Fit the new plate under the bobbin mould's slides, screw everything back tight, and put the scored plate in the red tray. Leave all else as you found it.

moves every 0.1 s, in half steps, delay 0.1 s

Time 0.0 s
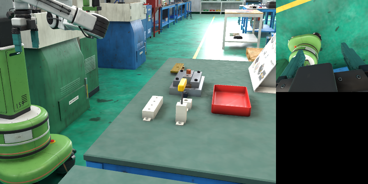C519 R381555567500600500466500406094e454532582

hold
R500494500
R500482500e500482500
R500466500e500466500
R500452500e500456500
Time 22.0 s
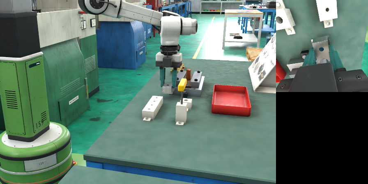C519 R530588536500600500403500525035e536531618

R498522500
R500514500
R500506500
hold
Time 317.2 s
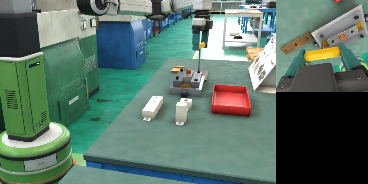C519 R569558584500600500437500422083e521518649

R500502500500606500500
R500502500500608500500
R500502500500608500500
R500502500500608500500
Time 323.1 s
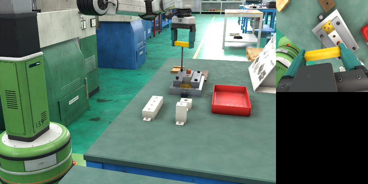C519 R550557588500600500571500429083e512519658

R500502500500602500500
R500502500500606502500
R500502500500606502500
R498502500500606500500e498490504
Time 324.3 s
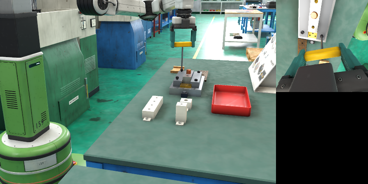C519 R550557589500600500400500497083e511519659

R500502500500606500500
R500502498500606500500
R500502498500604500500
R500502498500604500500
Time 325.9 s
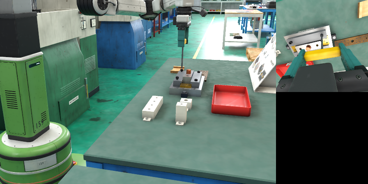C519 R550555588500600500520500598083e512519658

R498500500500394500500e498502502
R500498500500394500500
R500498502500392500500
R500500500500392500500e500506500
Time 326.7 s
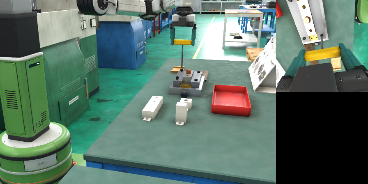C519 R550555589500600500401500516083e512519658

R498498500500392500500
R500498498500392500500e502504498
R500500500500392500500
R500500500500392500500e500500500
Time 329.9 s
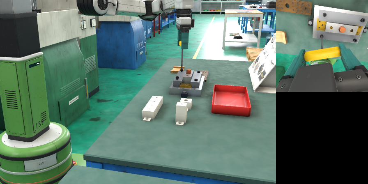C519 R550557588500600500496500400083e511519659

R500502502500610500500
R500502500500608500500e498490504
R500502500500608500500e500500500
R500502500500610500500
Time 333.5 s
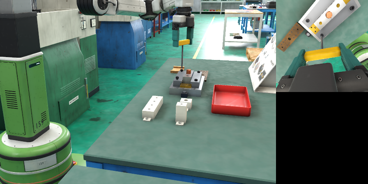C519 R550555589500600500434500425083e512519658

R500498498500392500500
R500498500498392500500e500504498
R500500500498392500500
R500500498500392500500
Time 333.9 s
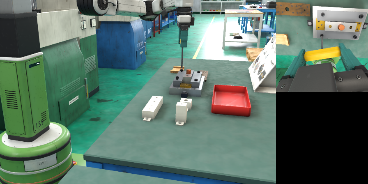C519 R550555589500600500508500400083e512520658

R500498498500392500500e500490502
R500498500500392500500e500482502
R500498500500392500500
R500500498500392500500e502502498
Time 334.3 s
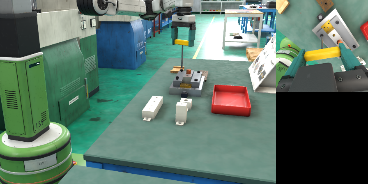C519 R550555588500600500571500430083e512519658

R500500500500400500500
R500498500500438500500
R500498500500478500500
R500500500500496500500
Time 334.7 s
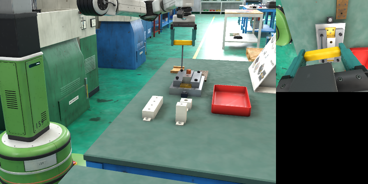C519 R550555588500600500599500490083e512520658

R500500500
hold
R498504500
R498508500
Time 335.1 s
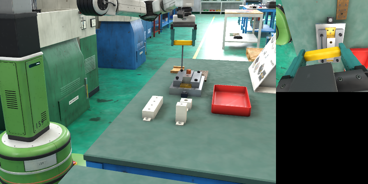C519 R550555588500600500600500491083e512520658

R500512500500508500500e496496504
R500512500500522500500e496486506
R498508500500554500500e498498502
R498502500500588500500e500508498
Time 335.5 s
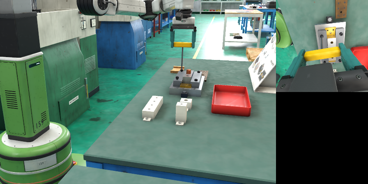C519 R550558588500600500598500478083e511519659

R500502500500606500500
R500502500500610500500
R500502500500610500500e498494504
R500502500500610500500
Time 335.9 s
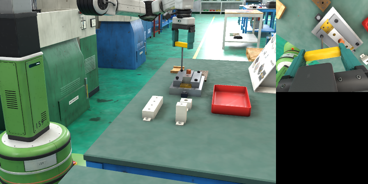C519 R550558588500600500555500416083e511520659

R500502500500610500500
R500502500500610500500
R500502500500610500500
R500502500500610500500
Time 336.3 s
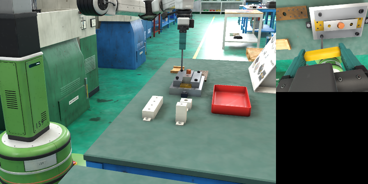C519 R550558589500600500476500403083e511519659

R500502500500608500500
R500502500500608500500
R500502500500610500500
R500502500500610500500
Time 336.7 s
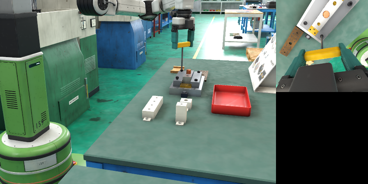C519 R550558589500600500419500442083e511519659

R500502500500610500500
R500502500500610500500
R500502500500610500500
R500502498500610500500e502494498
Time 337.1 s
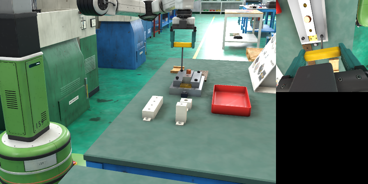C519 R550558589500600500404500529083e511519659

R500502498500610500500
R500502498500610500500e502510496
R500502500500610500500
R500502498500610500500
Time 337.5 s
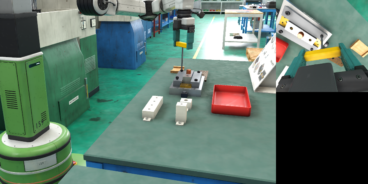C519 R550558588500600500456500590083e511519659

R500502498500608500500e498494504
R500502498500608500500
R500502498500610500500
R500502498500600500500e502510496
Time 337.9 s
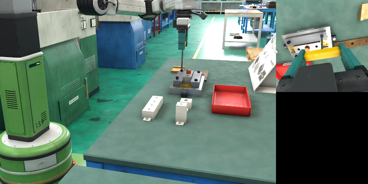C519 R550558588500600500525500597083e511519659

R500492500500552500500
R500484500500494500500
R500484500500442500500
R500492500500408500500
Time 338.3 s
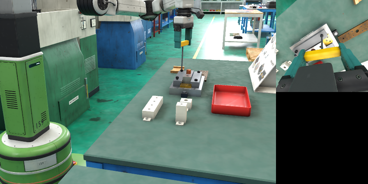C519 R550556588500600500559500581083e512519658

R500498502500394500500e500502500
R500500502500394500500
R500500500500394500500e498492504
R498498500500392500500
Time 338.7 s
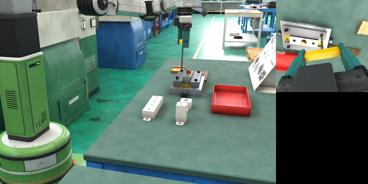C519 R550556588500600500480500598083e512520658

R498498500500392500500e500496500
R500500500500392500500
R500500500500392500500
R498498500500392500500e498504502
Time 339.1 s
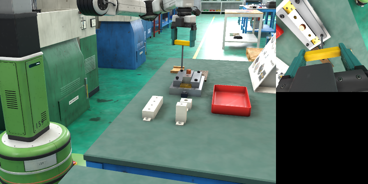C519 R550556589500600500415500553083e512519658

R498498500500392500500
R498498500500392500500e500496500
R498500500500392500500e498488504
R498500500500392500500
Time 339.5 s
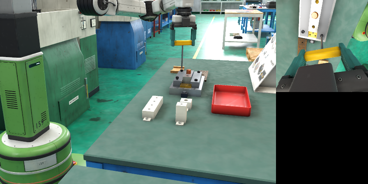C519 R550555589500600500401500485083e512520658

R500500500500392500500e500500500
R500498498500394500500
R500498498500394500500
R500500498500392500500e502502498
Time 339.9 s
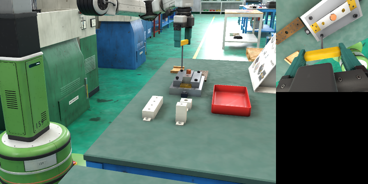C519 R550555588500600500450500413083e512519658

R500500500500392500500
R498498500500392500500e498490504
R500500500500392500500
R500498500500392500500e498496504
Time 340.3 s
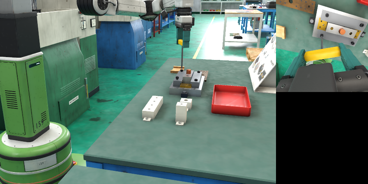C519 R550555588500600500528500404083e512519658

R500500498498392500500
R500498498500392500500
R500498500500392500500e500504500
R500498500500400500500
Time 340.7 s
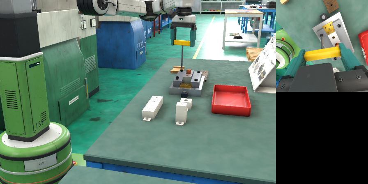C519 R550556588500600500584500445083e512520658

R500500500500436500500
hold
hold
hold
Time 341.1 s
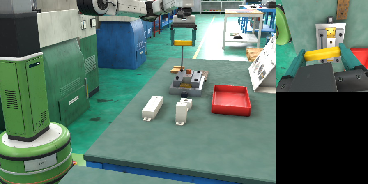C519 R550556588500600500600500491083e512521658

R500502500e498490504
R500506502e496484506
R500510502500506500500e494492508
R498512500500520500500
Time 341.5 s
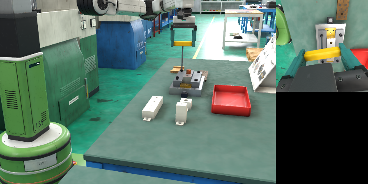C519 R550557588500600500600500490083e512519658

R498508500500556500500
R498502500500590500500
R500502500500606500500
R500502500500608500500
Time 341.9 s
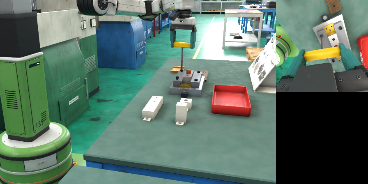C519 R550558588500600500583500445083e511519659

R500502500500608500500
R500502500500610500500
R500502500500610500500
R500502500500610500500e498492504
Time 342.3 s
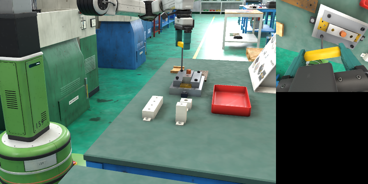C519 R550558588500600500517500401083e511520659

R500502500500608500500e500500500
R500502500500608500500
R500502500500610500500
R500502500500610500500
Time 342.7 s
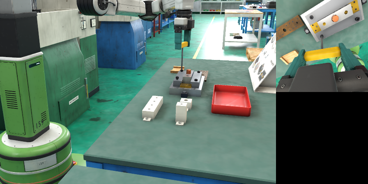C519 R550558589500600500448500414083e511519659

R500502500500608500500
R500502500500608500500e498492504
R500502500500610500500e500502500
R500502500500610500500
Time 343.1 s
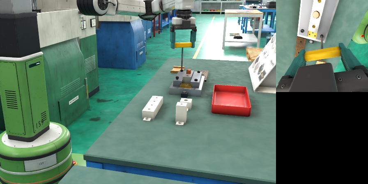C519 R550558589500600500402500479083e511519659

R500502500500608500500
R502502500500608500500
R502502500500610500500
R500502500500610500500e498490504
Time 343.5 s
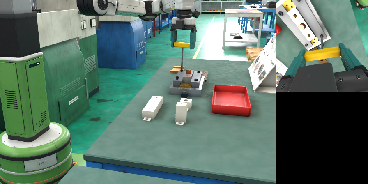C519 R550558589500600500424500565083e511520659

R500502498500608498500e500498500
R500502498502608500500
R500502498502610500500
R500502500500610500500
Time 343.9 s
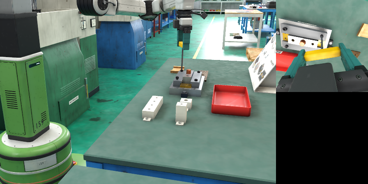C519 R550558588500600500495500600083e512519658

R500502500500608500500
R500500500500598500500
R500490500500550500500e502502498
R500482500500494500500e504504496
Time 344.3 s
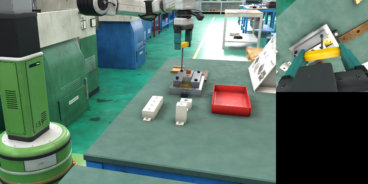C519 R550558588500600500563500578083e512519658

R500484500500442500500e504500496
R500494500500408500500
R500498502500394500500e498496502
R500500502500392500500e496488506
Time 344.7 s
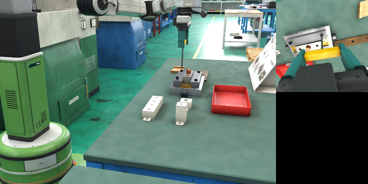C519 R550556588500600500530500596083e512520658

R500498502500392500500
R498500500500394500500
R498498500500394500500
R498498500500392500500e502502496
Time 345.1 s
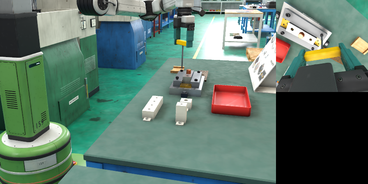C519 R550556589500600500443500582083e512519658

R500500500500392500500
R500500500500392500500e498490504
R498500500500392500500
R498498500500392500500e498492504
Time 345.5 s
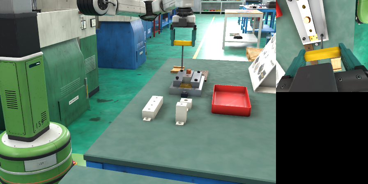C519 R550556589500600500401500516083e512520658

R498500500500392500500
R498498500500392502500
R500498498500392502500e502508498
R500498498500392500500
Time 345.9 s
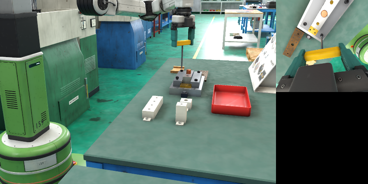C519 R550556589500600500420500440083e511520658

R498500500500392500500e500494500
R498500500500392500500e498486504
R500498500500392500500
R500498498500394500500e502500498
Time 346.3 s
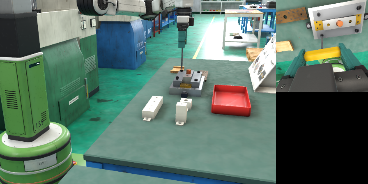C519 R550556589500600500489500401083e512519658

R500500498500394500500
R500500498500392500500
R500500500500392500500e500502500
R500498500500392500500
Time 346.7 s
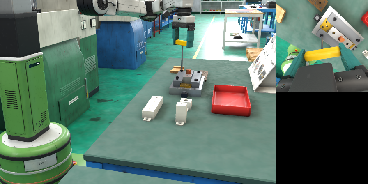C519 R550556588500600500564500423083e512520658

R500498500500392500500e498492504
R502500498500400500500
R500498500500436500500e498492504
hold
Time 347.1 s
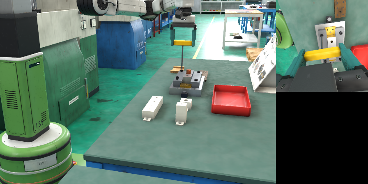C519 R550556588500600500599500486083e512519658

R500498500500496498500
R500500500
R500500500500500500500
hold
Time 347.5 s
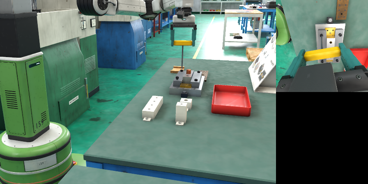C519 R550556588500600500600500491083e512518658

R498504500
R498510500
R498512500500508500500
R498510500500522500500
